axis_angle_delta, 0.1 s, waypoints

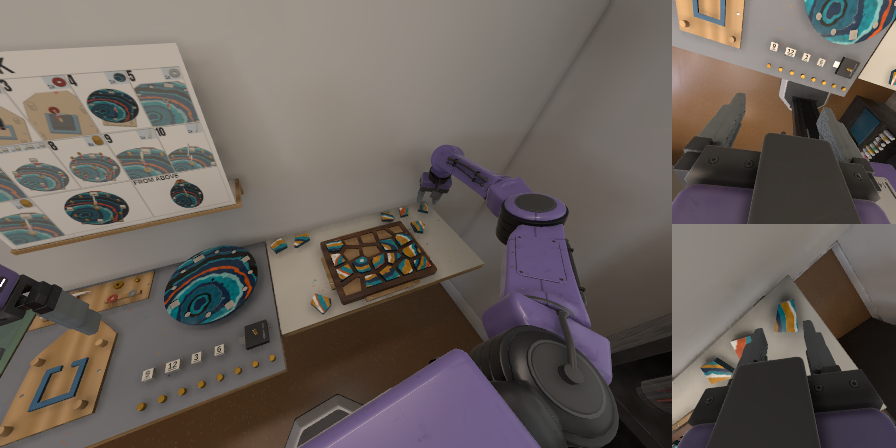R 575 -642 64, 18 -13 -97, -58 -81 0, 48. L 373 276 312, 0 0 -100, 0 -100 0, 94. Base. Camera 122 -35 629, 62 -30 -72, -43 -90 0

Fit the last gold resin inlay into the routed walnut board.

right position: 0.0 0.0 -3.8; rotation: 0.08 0.09 0.99 1.1
left position: 0.0 0.0 0.0
base: 0.0 0.0 0.0
